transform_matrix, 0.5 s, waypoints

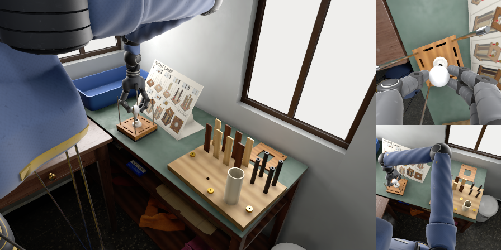R 672 179 899, -1 1 -100, 87 -50 -2, 35, tips 0 -29 176, 15 28 178, -15 29 178. Camera -178 -670 1611, 70 44 -56, 56 -83 5
matrix: 0.499 0.866 -0.012 0.672 0.866 -0.499 0.014 0.179 0.005 -0.017 -1.000 0.899; gripper: 0.035; thumb: 0.000 -0.029 0.176; index: 0.015 0.028 0.178; middle: -0.015 0.029 0.178

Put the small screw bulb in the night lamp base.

matrix: 0.501 0.865 -0.011 0.673 0.865 -0.501 0.015 0.177 0.007 -0.017 -1.000 0.897; gripper: 0.020; thumb: 0.000 -0.018 0.173; index: 0.015 0.019 0.176; middle: -0.015 0.020 0.176
